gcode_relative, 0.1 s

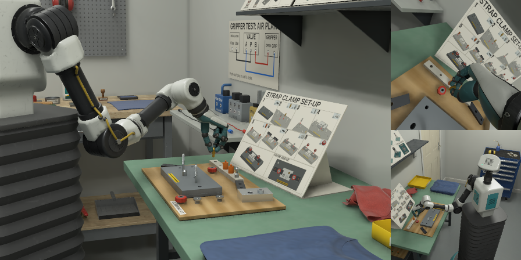R 539 -295 100, 1 0 -100, 91 -41 1, 2, tips 15 38 124, 24 56 125, 6 55 125, -10 42 56, -22 42 51. Base. Camera -791 -1255 481, 77 60 -19, 61 -79 0

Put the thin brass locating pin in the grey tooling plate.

G91 G1 X-23.3 Y-5.5 Z-0.6 A0.0 B0.0 C0.0 S0.0
